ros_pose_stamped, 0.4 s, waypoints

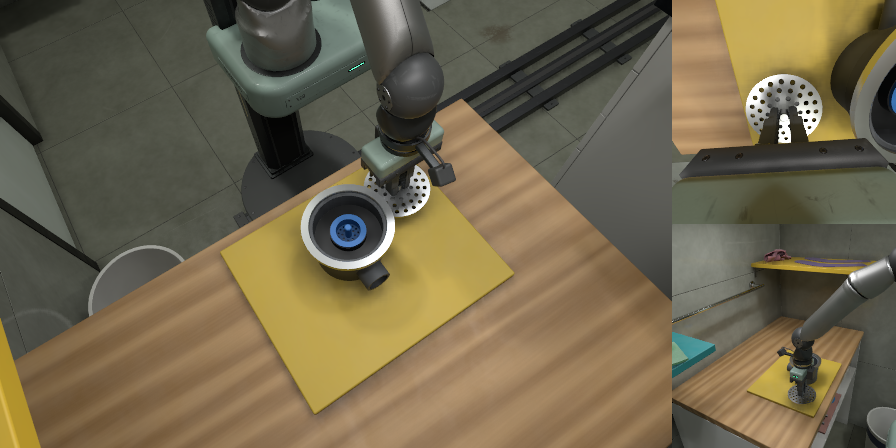R 451 -21 43, 0 0 -100, 0 -100 0, 13. Camera 725 -283 675, -39 20 -90, 56 83 -6
pose: {position: {x: 0.4508, y: -0.0209, z: 0.0433}, orientation: {x: 1.000, y: -0.001, z: 0.002, w: 0.000}}
gripper: {position: 0.0134}

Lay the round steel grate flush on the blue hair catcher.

pose: {position: {x: 0.4502, y: -0.0195, z: 0.0623}, orientation: {x: 1.000, y: -0.001, z: 0.002, w: 0.001}}
gripper: {position: 0.0000}
